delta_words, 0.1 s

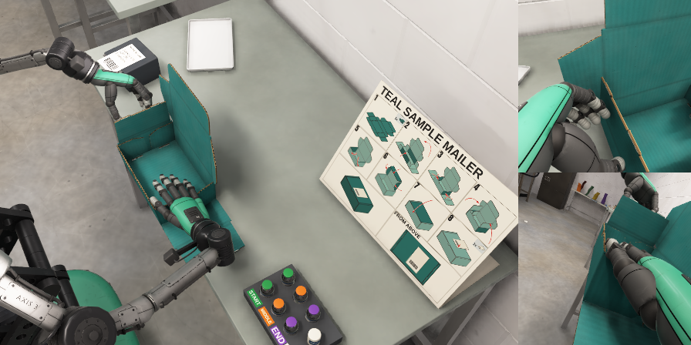R -219 1121 717, -42 85 31, -37 -47 80, 29, tips 54 104 74, 27 144 97, 4 153 102, -17 145 97, -40 123 85. L -319 1000 951, 28 82 -49, -87 0 -49, 52, tips 15 -14 124, 21 -80 125, 4 -80 125, -13 -81 121, -27 -83 109. Base. Camera 1947, -1 79 61, 100 1 0

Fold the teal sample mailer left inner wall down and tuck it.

R left 1 down 6 near 1 tipnear 1 open 1t499499502i500499500m500500500r500500500l500500500 L right 9 near 15 tipaway 5 cw 5 tipleft 3 open 1t500500500i499500500m500500500r500500500l500500500 B500500500
